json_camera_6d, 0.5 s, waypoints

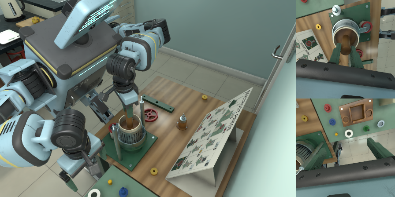R -179 221 621, 3 72 69, -58 58 -58, 110. L -77 50 779, 3 72 69, -49 -59 64, 25. Base. Camera 1578, -3 -72 -69
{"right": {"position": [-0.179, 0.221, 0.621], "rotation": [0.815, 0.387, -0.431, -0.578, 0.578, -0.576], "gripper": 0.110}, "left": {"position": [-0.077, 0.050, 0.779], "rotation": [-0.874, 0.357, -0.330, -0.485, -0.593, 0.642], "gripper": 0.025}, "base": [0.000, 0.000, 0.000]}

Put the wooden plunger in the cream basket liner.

{"right": {"position": [-0.179, 0.221, 0.621], "rotation": [0.815, 0.387, -0.431, -0.578, 0.578, -0.576], "gripper": 0.110}, "left": {"position": [-0.075, 0.084, 0.811], "rotation": [-0.874, 0.357, -0.331, -0.486, -0.592, 0.643], "gripper": 0.000}, "base": [0.000, 0.000, 0.000]}
